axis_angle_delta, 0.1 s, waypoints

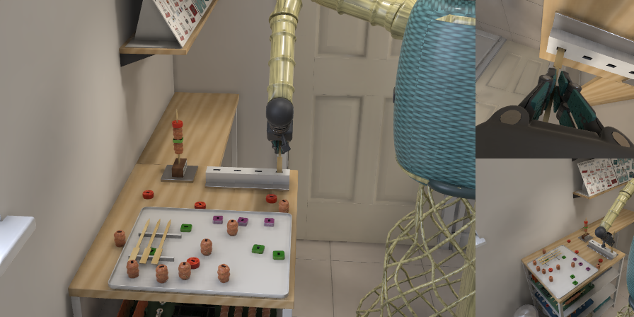R 551 -189 160, 10 -64 -76, 99 15 0, 8. Base. Camera 213 1756 1049, 22 -88 -43, -97 -24 0

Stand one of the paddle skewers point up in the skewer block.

position: 0.1 0.0 -1.2; rotation: 0.95 -0.21 0.24 0.9; gripper: 0.0
